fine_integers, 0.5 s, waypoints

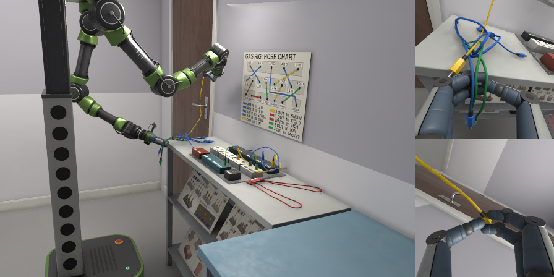R 656 72 1250, -5 97 -23, -51 17 84, 0, tips 0 -8 130, 12 12 132, -12 0 128. L 426 39 857, 90 -16 -40, -9 -98 19, 0, tips 0 4 129, 12 -2 131, -12 -3 130. Base. Camera -108 -1627 1334, 41 88 -24, 91 -41 3
65632,7179,124985,-6427,21731,17388,0,0,-826,13030,1152,1200,13202,-1152,17,12843,42598,3888,85712,24652,360,15846,0,0,359,12909,1152,-232,13074,-1151,-261,13045,0,0,0

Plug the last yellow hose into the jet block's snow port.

65632,7164,124988,-6426,21738,17381,0,0,-310,12819,1151,-387,12094,-1151,-131,12696,42652,3888,89010,24664,292,15770,0,0,-272,12495,1152,330,12733,-1151,275,12787,-11,-1,0
